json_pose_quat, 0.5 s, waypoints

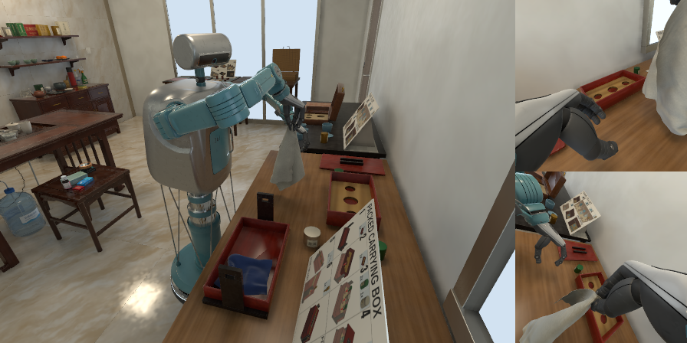R 457 -14 336, 0 1 -100, 82 57 0, 0, tips 14 39 125, 21 47 124, 5 48 125. L 448 187 161, -9 -50 -86, -98 17 0, 45, tips 15 -17 124, 21 -77 125, 4 -77 125. Base. Camera 592 -1000 664, -24 85 -47, 96 26 -3
{"right": {"position": [0.457, -0.014, 0.336], "rotation": [0.003, -0.462, -0.887, -0.002], "gripper": 0.000, "thumb": [0.014, 0.039, 0.125], "index": [0.021, 0.047, 0.124], "middle": [0.005, 0.048, 0.125]}, "left": {"position": [0.448, 0.187, 0.161], "rotation": [0.200, 0.621, -0.739, 0.169], "gripper": 0.045, "thumb": [0.015, -0.017, 0.124], "index": [0.021, -0.077, 0.125], "middle": [0.004, -0.077, 0.125]}, "base": [0.000, 0.000, 0.000]}

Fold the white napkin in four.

{"right": {"thumb": [0.018, 0.062, 0.116], "index": [0.019, 0.034, 0.118], "middle": [0.005, 0.041, 0.121]}, "left": {"gripper": 0.046, "thumb": [0.015, -0.016, 0.124]}}
